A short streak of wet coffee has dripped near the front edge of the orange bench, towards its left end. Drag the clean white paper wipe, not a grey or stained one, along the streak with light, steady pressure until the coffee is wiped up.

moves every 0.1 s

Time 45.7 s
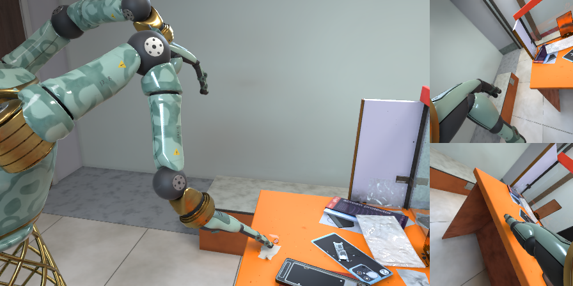C519 R507603386500600500596500528025t547587562i522621581m504629585e475509393 L486534438500600500419500441081t513510603i518411604m503411605e419497454

hold
hold
R498498499
R497497498m500499501
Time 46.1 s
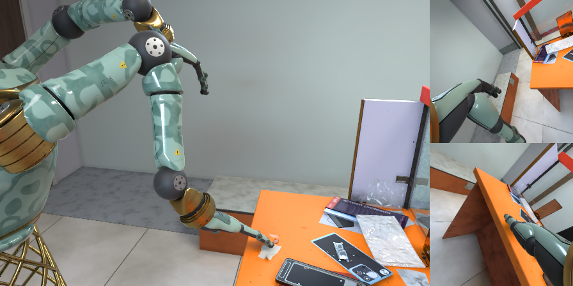C519 R507603386500600500596500528025t547587562i522621581m504630584e475509393 L486534438500600500419500441081t513510603i518411604m503411605e419497454

R497498497
R497501497
R498503498m500500501
R499503499
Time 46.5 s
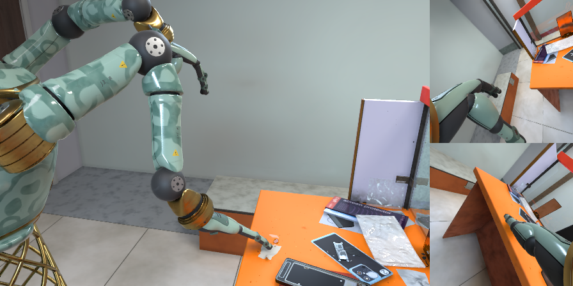C519 R506603385500600500596500528025t547587562i522621581m504629585e475509392 L486534438500600500419500441081t513510603i518411604m503411605e419497454

R499502501
R500501503
R501501505m500498502
R501501507m500497503
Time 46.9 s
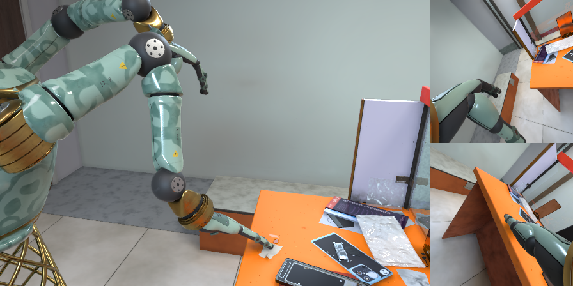C519 R506603386500600500596500528026t547587562i522621581m503630584e475510393 L486534438500600500419500441081t513510603i518411604m503411605e419497454

R501501508m501497503
R501501508
R501501509m503497503
R502501509m504497504
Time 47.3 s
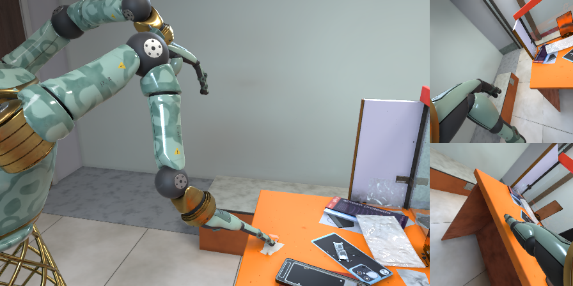C519 R507603389501600500596499528025t547587562i522621581m501630584e473510395 L486534438500600500419500441081t513510603i518411604m503411605e419497454

R502501508
R501501507m504497504
R501501506m504496504
R501501506
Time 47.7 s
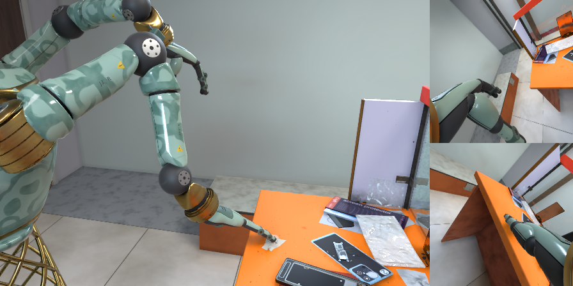C519 R509603391501600500596499527025t547587562i522621581m502630585e472510396 L486534438500600500419500441081t513510603i518411604m503411605e419497454

R502501505m504496504
R503501503m504496504
R503501501m504497504
R503502500
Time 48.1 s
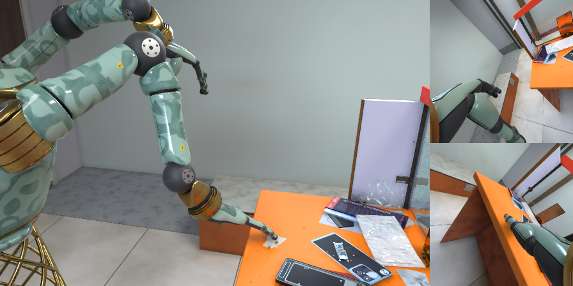C519 R510603393501600500596499528025t547587562i522621581m505628586e473510395 L486534438500600500419500441081t513510603i518411604m503411605e419497454

R503502498
R502502496
R501502495m500497503
R499502495m498497503
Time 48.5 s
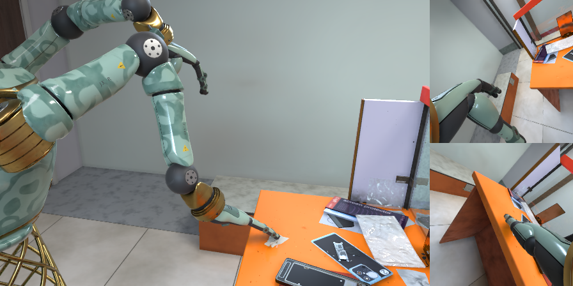C519 R511603392501600500596499528025t547587562i522621581m509629586e474510394 L486534439500600499419500441081t513510603i518411604m503411605e419497454

R498502494m496497503
R496501494m494497504
R494501495m493497504
R494501496m493496505
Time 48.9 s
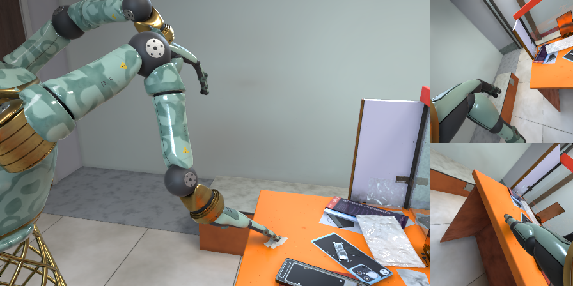C519 R511603390501600500596499529026t547587562i522621581m506630584e474510393 L486534438500600500419500441081t513510603i518411604m503411605e419497454

R494501498
R493501501
R494501503m497495506
R496501504m499494506
